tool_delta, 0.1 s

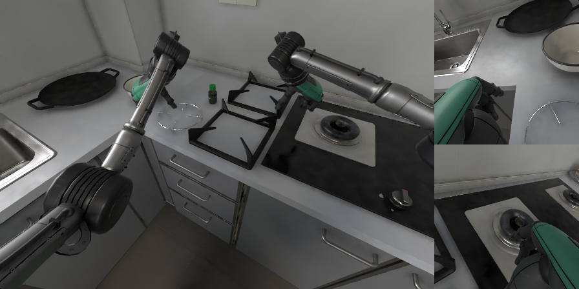R 253 332 498, -2 97 25, 100 1 3, 71, tips 16 -12 123, 15 105 124, 6 43 74, -10 40 66, -22 39 60. L -198 333 504, 3 97 25, 100 -2 -4, 72, tips 15 12 123, 15 -106 124, 6 -43 74, -9 -40 66, -21 -39 60. Base. Head 0 35. Camera 432, 0 71 70, 100 0 0

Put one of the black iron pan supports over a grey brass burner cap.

R500497500498497491479t499516501i499484501m500500499r500500499l500500499 L498506500498502506481t500484502i500511502m500500499r500500500l500500500 E500500
